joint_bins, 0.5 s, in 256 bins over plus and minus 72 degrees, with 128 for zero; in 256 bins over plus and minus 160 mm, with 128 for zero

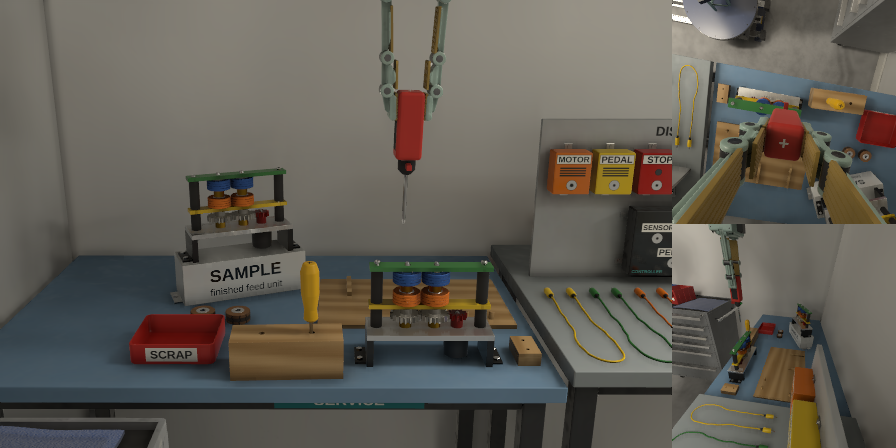R joints -15 26 110 1 43 -138, 690 188 424, 1 2 -100, 45 89 2, 41. Torso joints 328. Camera -236 840 563, 84 -47 -29, -49 -87 0

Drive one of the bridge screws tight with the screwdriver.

142 125 144 128 116 114 43 128
